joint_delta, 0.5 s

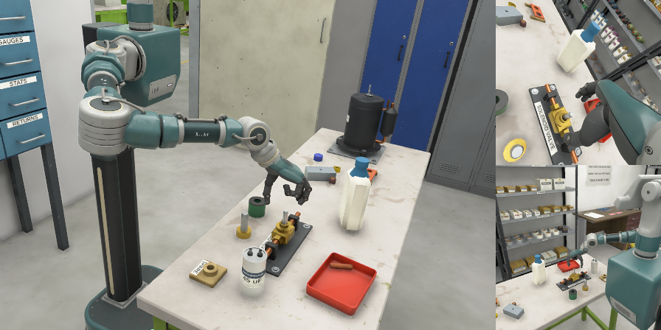R joints 79 51 -90 100 72 -47 17, 584 -118 982, 0 1 -100, 80 60 0, 73, tips 15 3 124, 24 91 126, 7 91 125, -10 40 66, -21 39 59. Torso joints 764. Base. Camera 854 -996 1525, -36 82 -44, 90 43 7

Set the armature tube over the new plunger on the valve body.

R496539502513694506180501t500500500i500500499m500500500r500500500l500500499 B500500500
